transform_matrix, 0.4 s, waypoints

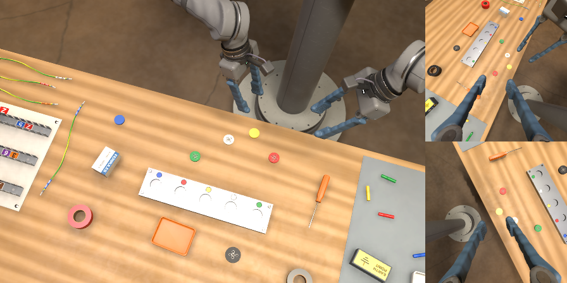R 474 -1 140, 9 35 -93, 100 -3 8, 48. L 473 184 224, 37 -42 -83, -81 -58 -7, 50. Camera 945 208 1147, -29 -21 -93, -55 83 -1
right matrix: -0.001 0.996 0.086 0.474 0.938 -0.029 0.346 -0.001 0.347 0.081 -0.934 0.140; gripper: 0.048
left matrix: 0.448 -0.813 0.372 0.473 -0.698 -0.578 -0.423 0.184 0.559 -0.070 -0.826 0.224; gripper: 0.050

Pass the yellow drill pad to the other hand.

right matrix: -0.248 0.966 -0.073 0.498 0.929 0.259 0.266 0.027 0.276 -0.002 -0.961 0.058
left matrix: 0.497 -0.789 0.361 0.487 -0.731 -0.605 -0.316 0.216 0.468 -0.107 -0.877 0.189
